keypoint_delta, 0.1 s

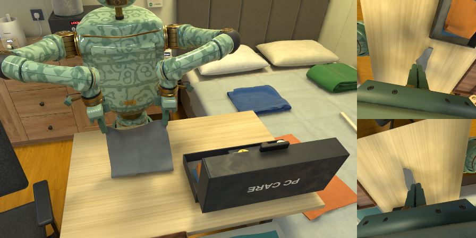R -268 616 774, 12 99 3, -22 0 98, 2. L -50 616 822, -10 99 -3, 19 -1 -98, 2. Base. Camera 811, 0 59 81, 100 0 0

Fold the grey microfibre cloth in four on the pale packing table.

R497513516499499505501499496 L497514515499499507501499498 B500500500
